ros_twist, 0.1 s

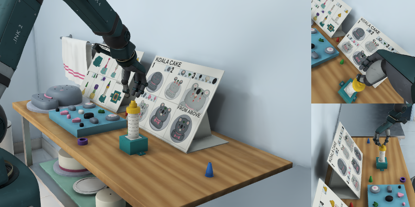R 616 253 991, -3 19 -98, 99 13 0, 18, tips 15 33 122, 21 63 124, 4 69 125. Base. Camera -115 -687 1285, 64 72 -27, 75 -66 1

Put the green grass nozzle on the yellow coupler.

twist: {linear: {x: 0.106, y: 0.156, z: -0.117}, angular: {x: -0.29, y: -0.04, z: 0.55}}
gripper: {position: 0.032}
thumb: {thumb_x: 0.000, thumb_y: 0.000, thumb_z: 0.000}
index: {index_x: 0.000, index_y: 0.000, index_z: 0.000}
middle: {middle_x: 0.000, middle_y: 0.000, middle_z: 0.000}
cmd_vel: {linear: {x: 0.000, y: 0.000}, angular: {z: 0.00}}
